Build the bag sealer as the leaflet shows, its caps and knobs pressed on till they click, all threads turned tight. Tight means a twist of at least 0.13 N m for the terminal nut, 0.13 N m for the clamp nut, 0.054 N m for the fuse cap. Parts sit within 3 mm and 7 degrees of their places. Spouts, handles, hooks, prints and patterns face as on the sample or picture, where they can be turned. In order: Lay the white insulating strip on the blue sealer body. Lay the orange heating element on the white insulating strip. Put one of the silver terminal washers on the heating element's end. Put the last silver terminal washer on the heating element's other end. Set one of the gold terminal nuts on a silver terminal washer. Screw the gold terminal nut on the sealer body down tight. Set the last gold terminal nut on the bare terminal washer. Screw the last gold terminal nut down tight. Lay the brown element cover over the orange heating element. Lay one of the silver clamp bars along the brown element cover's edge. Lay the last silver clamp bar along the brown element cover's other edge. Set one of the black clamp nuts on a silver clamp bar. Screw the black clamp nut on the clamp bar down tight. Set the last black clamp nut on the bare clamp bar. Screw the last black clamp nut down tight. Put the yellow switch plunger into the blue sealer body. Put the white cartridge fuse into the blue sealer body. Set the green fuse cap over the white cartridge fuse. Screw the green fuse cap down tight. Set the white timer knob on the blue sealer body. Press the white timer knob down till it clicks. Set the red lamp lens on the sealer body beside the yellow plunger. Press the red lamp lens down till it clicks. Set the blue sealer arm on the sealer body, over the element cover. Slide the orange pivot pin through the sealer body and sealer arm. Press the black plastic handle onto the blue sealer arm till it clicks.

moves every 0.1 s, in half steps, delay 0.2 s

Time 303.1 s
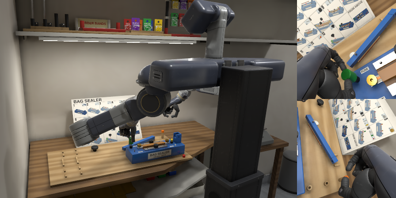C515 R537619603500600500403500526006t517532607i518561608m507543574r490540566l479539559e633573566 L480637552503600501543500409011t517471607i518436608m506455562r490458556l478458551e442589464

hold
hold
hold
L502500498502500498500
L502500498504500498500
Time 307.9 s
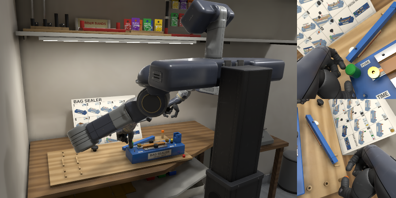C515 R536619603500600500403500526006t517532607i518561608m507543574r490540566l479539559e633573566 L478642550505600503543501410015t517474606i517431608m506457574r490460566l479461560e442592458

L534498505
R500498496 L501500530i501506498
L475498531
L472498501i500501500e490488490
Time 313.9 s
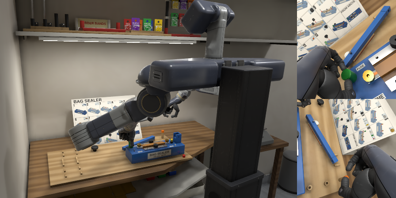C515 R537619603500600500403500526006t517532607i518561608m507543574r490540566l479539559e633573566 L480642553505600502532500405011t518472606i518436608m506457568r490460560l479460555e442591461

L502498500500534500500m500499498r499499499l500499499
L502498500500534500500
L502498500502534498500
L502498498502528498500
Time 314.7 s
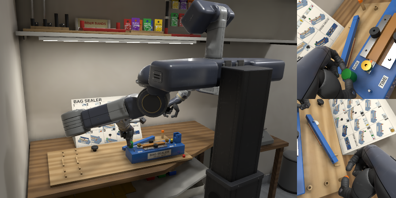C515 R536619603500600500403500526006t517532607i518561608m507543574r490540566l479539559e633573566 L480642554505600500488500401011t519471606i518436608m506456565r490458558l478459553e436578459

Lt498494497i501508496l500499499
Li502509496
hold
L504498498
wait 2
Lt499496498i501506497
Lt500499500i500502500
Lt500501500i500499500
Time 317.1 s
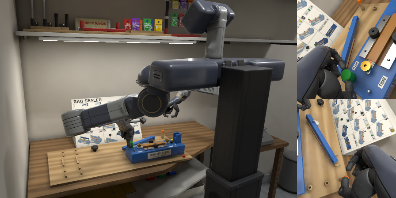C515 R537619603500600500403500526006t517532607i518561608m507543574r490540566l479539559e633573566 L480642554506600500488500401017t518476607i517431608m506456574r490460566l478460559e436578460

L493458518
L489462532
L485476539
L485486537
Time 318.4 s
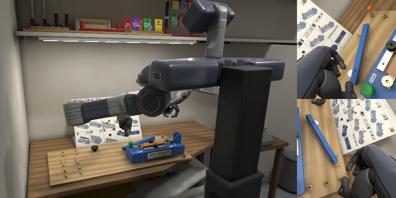C515 R537619603500600500403500526006t517532607i518561608m507543574r490540566l479539559e633573566 L477632563506600500488500401017t518476607i517431608m506456574r490460566l478461560e435571467

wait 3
Lt500500502i499498503
Lt500507510i497489512
Lt500521517i497475517
Lt499531514i499469511
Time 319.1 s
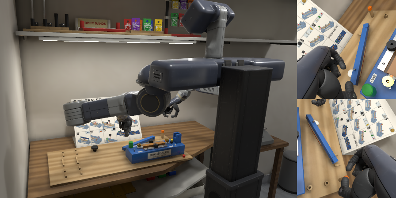C515 R537619603500600500403500526006t517532607i518561608m507543574r490540566l479539559e633573566 L476632563506600500488500401018t518476608i517430610m506456574r490460566l478461560e435571467

Lt500529506i501479504
Lt498516500i501488499
Lt498507498
hold
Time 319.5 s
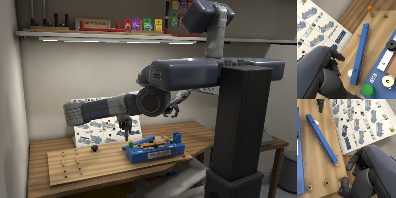C515 R537619603500600500403500526006t517532607i518561608m507543574r490540566l479539559e633573566 L476632563506600500488500401067t517508624i515397625m506456574r490460566l478461560e435571467

hold
L498510508500514502500t500489501i500506501
L493520518500528502500t500482502i500512502
L491526522502530502500t500483501i500512501e507506524
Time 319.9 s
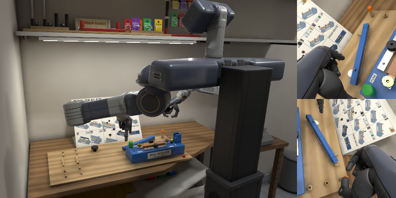C515 R537619603500600500403500526006t517532607i518561608m507543574r490540566l479539559e633573566 L476632563505600500487500401071t515512623i515395624m506456574r490460566l478461560e435571467

L491526524502530502500t500486500i500506499
L491526522502532502500t500487500
L491526522502532502500t500488500i500506499
L491526522502532504500t500495500i500510500
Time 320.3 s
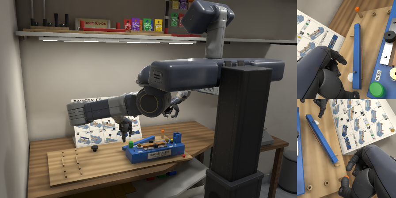C515 R536619603500600500403500526006t517532607i518561608m507543574r490540566l479539559e633573566 L474638569504600499464500407043t515491624i515410626m506456574r490460566l478461560e437573472

L493526520502532504500t500497500i500511500
L493528520502532502500i500510500
L493528518502532502500i500505500
L496524512502526502500t500501500i500501500e523508535
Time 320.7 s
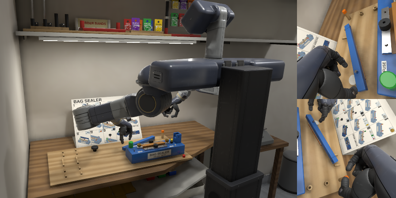C515 R537619603500600500403500526006t517532607i518561608m507543574r490540566l479539559e633573566 L472645574502600499442500418030t515483624i515420626m506456574r490460566l478461560e441579478

L496518506502518502500t500495499i500505499l501500499
L498510502502510502500t500498500i500502500l501500500
Lt500496499i500505499
Lt500501500i500499500
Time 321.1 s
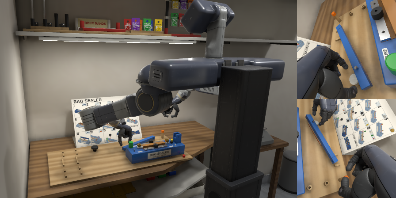C515 R537619603500600500403500526006t517532607i518561608m507543574r490540566l479539559e633573566 L471650577501600500429500430025t515481624i515426625m506456574r490460566l479461559e446582485

hold
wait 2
L500496498
L498496496
hold
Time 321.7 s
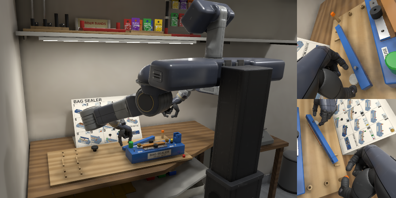C515 R537619603500600500403500526006t517532607i518561608m507543574r490540566l479539559e633573566 L471650577500600500428500430025t515481624i515426625m506456574r490460566l479461559e446582485

hold
L502498498
hold
L502508498
L502522500498502500500
L502530500
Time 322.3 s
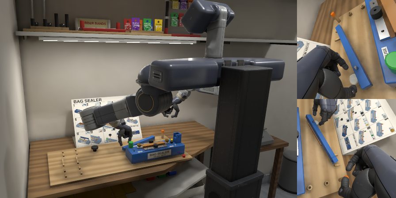C515 R537619603500600500403500526006t517532607i518561608m507543574r490540566l479539559e633573566 L471649577500600500428500430025t515481624i515426625m506456574r490460566l479461559e446582485

L502526500
L500518498
hold
hold
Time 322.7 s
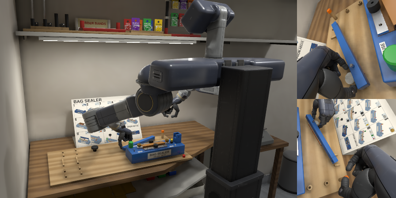C515 R537619603500600500403500526006t517532607i518561608m507543574r490540566l479539559e633573566 L471655577500600499428500431025t515481624i515426625m506456574r490460566l479461559e449585487

hold
Lt500496500i500504500
hold
Li500504500
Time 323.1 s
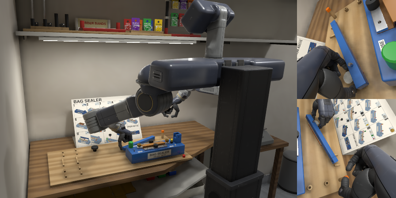C515 R537619603500600500403500526006t517532607i518561608m507543574r490540566l479539559e633573566 L471656577500600499428500431025t515481624i515426625m506456574r490460566l479461559e449585487

Lt500497500i500504500
Li500504500
Lt500497500i500504500
Lt500497500i500504500
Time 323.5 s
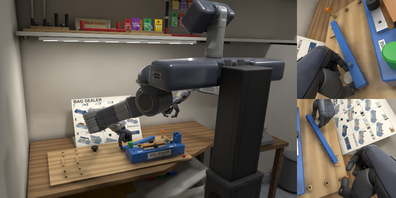C515 R537619603500600500403500526006t517532607i518561608m507543574r490540566l479539559e633573566 L471656577500600499428500431018t515476624i515431625m506456574r490460566l479461559e449585487

Li500504500
Lt500501500i500501500
Lt500494499i501506498m500500499r500500499l500500499
Lt501487497i502512496m500500497r500500497l500500497
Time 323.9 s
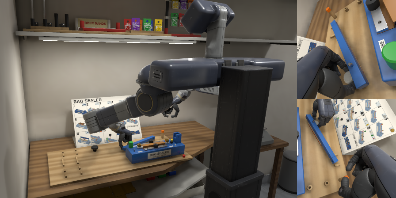C515 R537619603500600500403500526006t517532607i518561608m507543574r490540566l479539559e633573566 L471656577500600499428500431015t516475624i515434626m507456574r490460566l479461559e449585487

Lt501483496i502515495
Lm500500497r500500497
L498496500t501484496i502515496m500500497r500500497l501499497
L496492502m500500497
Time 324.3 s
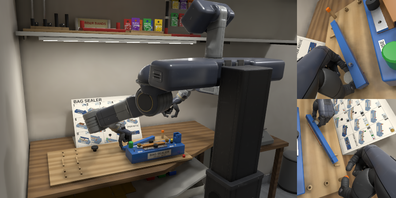C515 R537619603500600500403500526006t517532607i518561608m507543574r490540566l479539559e633573566 L471656577500600499428500431012t515473624i516436625m507456571r490460563l479461557e449585487

L496486504m500500497r500500497
L496474502i502515495m500500497r500499497l500500498
L498456498
L505440486500504502500m500500497r500499497l500499498e478470491
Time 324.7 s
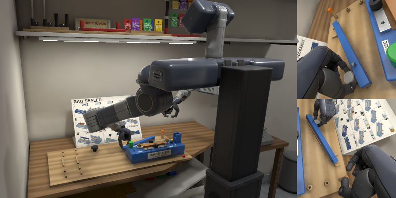C515 R537619603500600500403500526006t517532607i518561608m507543574r490540566l479539559e633573566 L470654578500600499428500431012t515473624i516436625m507456568r490460560l479460554e449585488

L513428466500512500500e469464477
L522428445500516500500e467470463
L529436429500518500500t502484495m500499498r499499499l500499499e470478453
L533448421500520498500e472480449
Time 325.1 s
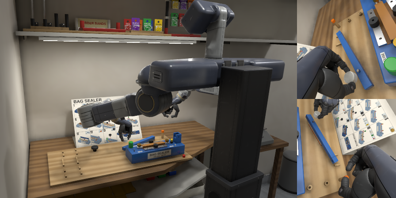C515 R537619603500600500403500526006t517532607i518561608m507543574r490540566l479539559e633573566 L472640574500600500424500435012t515473624i516436625m507456564r490459557l479459552e444579484

L535458415500520498500
L537472413500520500500
L535488417498518500500
L531506431498516498500e494508460
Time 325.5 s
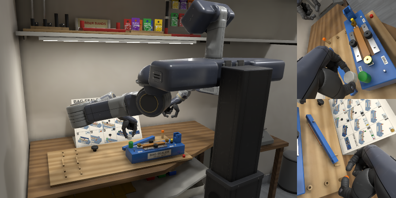C515 R537619603500600500403500526006t517532607i518561608m507543574r490540566l479539559e633573566 L479630556500600501415500447013t516473624i516436625m507455563r490458556l478458551e437574472

L522526449500514498500e499512474
L513534470500510500500
L507532486498506500500
L502522494498504500500
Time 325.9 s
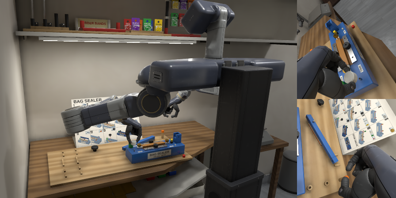C515 R537619602500600500403500526006t517532607i518561608m507543574r490540566l479539559e633573566 L485633543500600500410500457013t516473624i516436625m507455563r490458556l478458551e435576462

hold
hold
hold
hold
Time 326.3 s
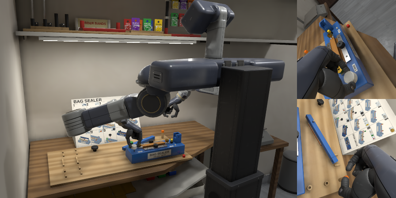C515 R537619603500600500403500526006t517532607i518561608m507543574r490540566l479539559e633573566 L486637542500600499409500460013t516473624i516436625m507455563r490458556l478458551e436578462

L502506502
L504510504
hold
L502502498
L500500498
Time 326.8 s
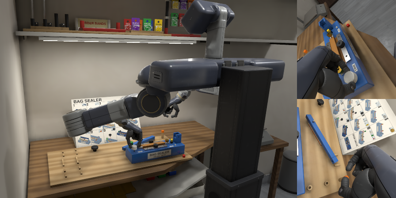C515 R537619603500600500403500526006t517532607i518561608m507543574r490540566l479539559e633573566 L486638542500600499409500460013t516473624i516436625m507455563r490458556l478458551e437579462

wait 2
L500500498
L500502498
L500504498
L500506498
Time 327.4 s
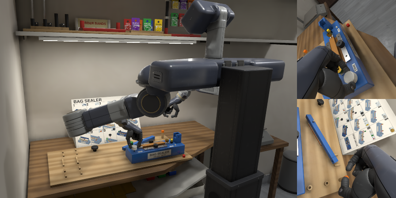C515 R537619603500600500403500526006t517532607i518561608m507543574r490540566l479539559e633573566 L486638542500600499409500459013t516473624i516436625m507455563r490458556l478458551e437579462

L500508498
L500508498
L502508498
L502508498
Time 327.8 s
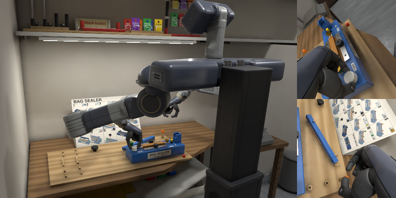C515 R537619603500600500403500526006t517532607i518561608m507543574r490540566l479539559e633573566 L486640542500600499409500459013t516473624i516436625m507455563r490458556l478458551e437580462

hold
hold
hold
hold
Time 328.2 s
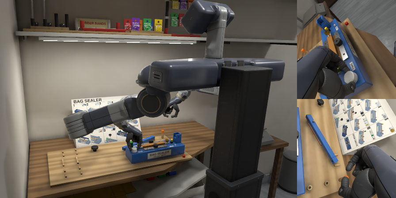C515 R537619603500600500403500526006t517532607i518561608m507543574r490540566l479539559e633573566 L486641542500600499409500459013t516473624i516436625m507455563r490458556l478458551e437581462

hold
L502500498
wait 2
Lt501488497i501511497r500499499
Lt500496499i500504499r500499500
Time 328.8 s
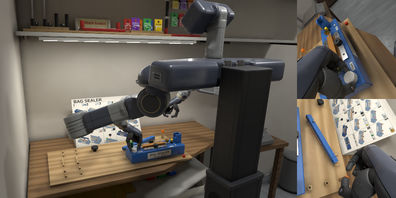C515 R536619603500600500403500526006t517532607i518561608m507543574r490540566l479539559e633573566 L486641542500600499409500459013t516473624i516436625m507455563r490458556l478458551e437581462

Lt500501500i500499500r500501500
Lt500502500i500498500r500501500
Lt500503500i500497500
Lt500502500
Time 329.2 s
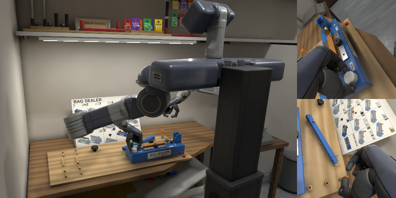C515 R537619603500600500403500526006t517532607i518561608m507543574r490540566l479539559e633573566 L486641542500600499409500459015t516475624i516435625m507455563r490458556l478458551e437581462

hold
Li500498500m500501504r500500503l500501501
Li500498500m500502507r500501504l501502505
Lt499500500m500502508r500501507l500501504
L500498498i499498500m500500506l500501503
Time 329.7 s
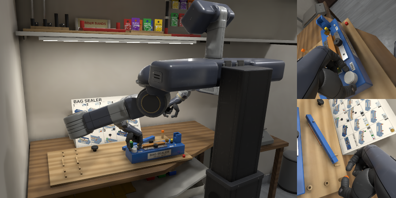C515 R537619603500600500403500526006t517532607i518561608m507543574r490540566l479539559e633573566 L486641543500600499409500459019t516477624i516432625m507455563r490458557l478459551e437581462

Lm500499505r500500504l500500502
Li500499500m500500502r500500502
Lm499500502r500500502l501500502
Lr500500502
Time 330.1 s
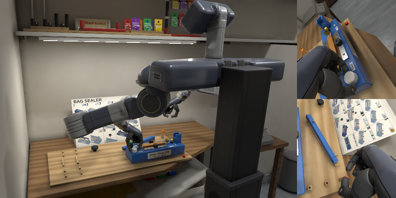C515 R537619603500600500403500526006t517532607i518561608m507543574r490540566l479539559e633573566 L486641543500600499409500459019t515477624i515429625m507457572r490460564l478460556e437581462

L500496498t500497500i500504500l501501503
L500482498t500496500
L500472498i500504500
L494480498502500500500t500497500i500505500
L488494498t500497500
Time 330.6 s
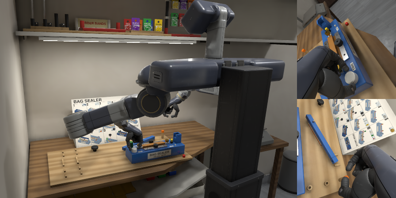C515 R537619603500600500403500526006t517532607i518561608m507543574r490540566l479539559e633573566 L486640542500600499409500459016t515475624i515431625m506457574r490460566l479461559e437581462

L490500498t500497500i500505500e498494500
L496502498t500497500i500505500
Lt500497500i500505500
Lt499497500i500505500
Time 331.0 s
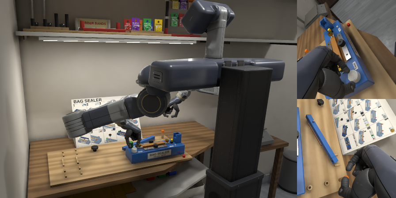C515 R537619603500600500403500526006t517532607i518561608m507543574r490540566l479539559e633573566 L484637542500600500409500459010t515471624i516436625m506457574r490460566l479461560e437579462

Lt499497500i500505500
Lt500497500i501505500
Lt500496500i501506500
Li500506500
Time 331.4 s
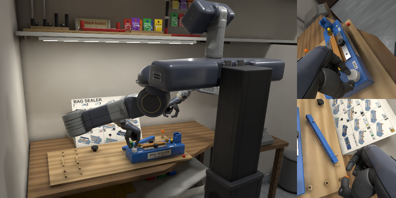C515 R537619603500600500403500526006t517532607i518561608m507543574r490540566l479539559e633573566 L484638542500600500409500459004t515468624i516442626m506457574r490460566l479461560e436579462

Lt500496500i500504499
L502500498t500496500
L502510498t500496500
L504520500t500495500
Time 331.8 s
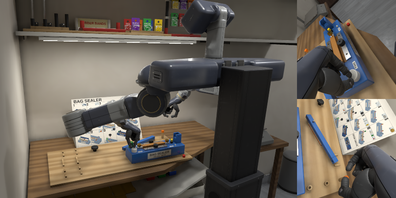C515 R537619603500600500403500526006t517532607i518561608m507543574r490540566l479539559e633573566 L484638542500600500409500459000t515464624i517449625m506457574r490460566l479461560e436579462

L504522500t500494500
L502528498t500495499i499496501
L502534498i499497501
L502536498t501495498i499494502
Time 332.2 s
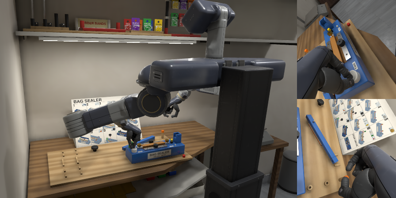C515 R537619602500600500403500526006t517532607i518561608m507543574r490540566l479539559e633573566 L485639543500600501409501459000t515465626i518454624m506457574r490460566l479461560e437580462

Lt502481494i502509496m501500498r500500497l500500498
Lt501485496i500503499m501500497l500500497
L496524494t501487497i500497501r500500497
L492514492i499497501m500500498l500499498
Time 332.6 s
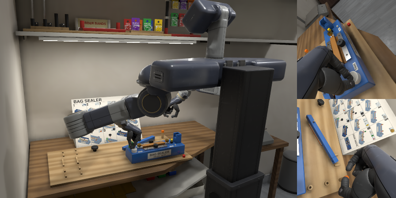C515 R537619602500600500403500526006t517532607i518561608m507543574r490540566l479539559e633573566 L486639543500600501409501459000t515468626i518457623m506457574r490460566l479461559e437581463

L492504494
L494498494
L496496496l501500501
Lt501492498m500500501
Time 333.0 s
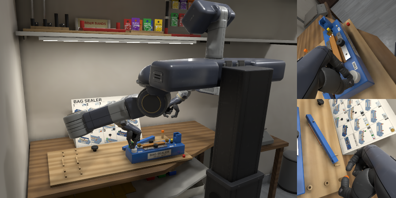C515 R537619603500600500403500526006t517532607i518561608m507543574r490540566l479539559e633573566 L485639543500600500409500459000t514464625i518454624m507457571r490460563l478460556e437580462

Li500501500
Lt501491498
hold
Lt501494498i500501500r500500501
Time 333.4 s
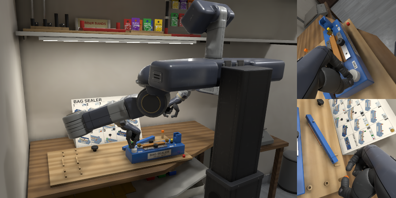C515 R537619603500600500403500526006t517532607i518561608m507543574r490540566l479539559e633573566 L484638543500600500409500459000t514463625i517453624m506457571r490460563l479460557e437580462

Ll500500501
Lt502490497i501507498
Lt503484495i503513495m500500497r500500497l500500498
Lt502494498i501504499
Rt501498503i499504505 Lt501499499i498498500m500500497
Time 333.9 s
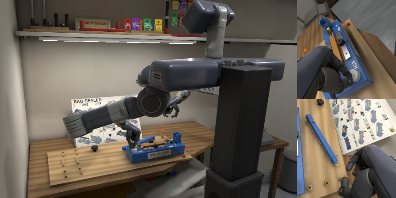C515 R537619603500600500403500526006t517532607i518561608m507543574r490540566l479539559e633573566 L484638543500600500409500459000t514461625i517451625m506457571r490460564l479461558e437580462

Rt501487512i497516514 Li495496501m500500501r500499500l501500500
Rt500473517i497532516 Lt500497499i498499500m500500503r500500502l500500502
Rt500462513i499538509 Lt501495499
Rt499468504i500525502 Lt501494498i500503499m500500501r500500501l500500501
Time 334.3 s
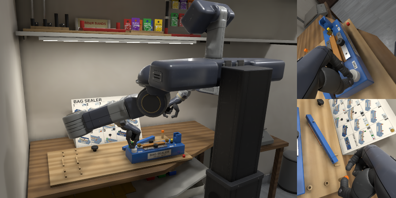C515 R537619603500600500403500526012t518528611i517567615m507543574r490540566l479539559e633573566 L484638543500600500409500459000t514463625i518451625m507457568r490460561l479460555e437580462

Rt498482499i501513498 Li501503499m500500498r500499499l500500499
Lr500499498
Ll500499498
hold
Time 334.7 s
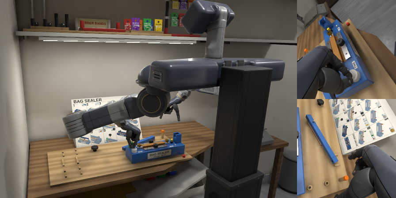C515 R537619603500600500403500526069t517490624i515604624m507544574r490540566l479539559e633573566 L484638543500600500409500459000t514461624i517450625m507457571r490459563l479460557e437580462

R505500486502496500500t499511501i499485502 L496490492500496500500m500499499e496492494
R513504466506490500500i499481502 L489476486500490500500e491484480
R522508443508484498500t500513500i500484501 L479466477502480500500e489482462
R529512423510478496500t500512500i500488500 L469466467502472500500e490482442
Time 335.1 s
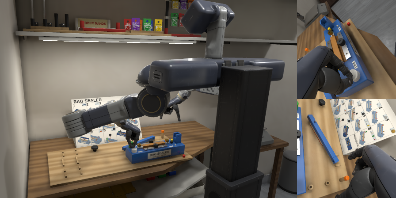C515 R537619601500600501403500524062t515494624i515598625m507544574r490540566l479539559e633573566 L483637542500600500410500457000t514461624i518450625m507456569r490459561l478460555e437579461

R533514411514474499500t500513500i500488500 L461470461500468500500t501496499
R535518409514472499500t500514500i500488500e548512456 L459472460500466498500
R535524409514472499500t500512500i500488500e544510454 L459474462500466500500i500502499
R535528411514470501500t500510500i500490500e542514448 L457476462498466500500
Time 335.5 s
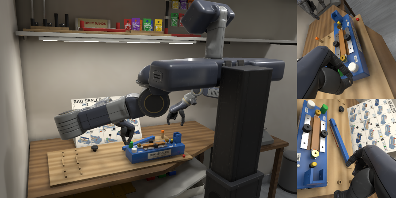C515 R544622584500599511400499506037t515509624i515580625m507544574r490540566l479539559e642576558 L476630535500600501421500439000t514461624i518450625m507456568r490459561l478460555e435575448

R535536415514470501500t500509500i500495500e542516444 L457476460498466500500
R535544419514472501500t500501500i500499500e538514441 L457476460500466500500
R526554435512474502500t501502499i501494499m500500499r500500499l500500499e530514447 L459478460500466500500
R515566461510474502500t500502500i500498500m499500500r499500500l500500501 L458478458500466500500
